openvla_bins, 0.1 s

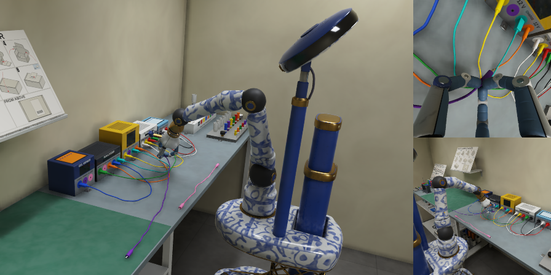R -202 83 1830, -38 67 64, 41 -49 77, 4, tips 0 -11 132, 8 5 130, -9 6 133. Base. Camera 1573, 8 -94 -33

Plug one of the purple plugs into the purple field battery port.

115 124 135 137 111 124 0 128 128 128 128 128 128 128 128 128 128 128 128
